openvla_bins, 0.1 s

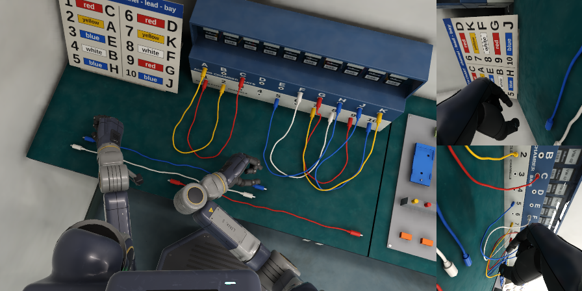R 110 80 1076, 81 27 52, 17 -96 24, 13, tips 15 27 124, 15 66 126, 6 43 74, -10 40 66, -22 39 59. L -351 -50 1119, -72 -19 67, -43 88 -21, 13, tips 15 -27 124, 15 -67 126, 7 -43 74, -10 -40 66, -21 -39 60. Base. Camera 1148, -1 -28 -96

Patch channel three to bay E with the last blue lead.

129 135 134 129 126 135 34 128 128 128 128 128 128 128 128 128 128 128 128 128 128 128 118 132 135 126 129 120 34 128 128 128 128 128 128 128 128 128 128 128 128 128 128 128 128 128 128
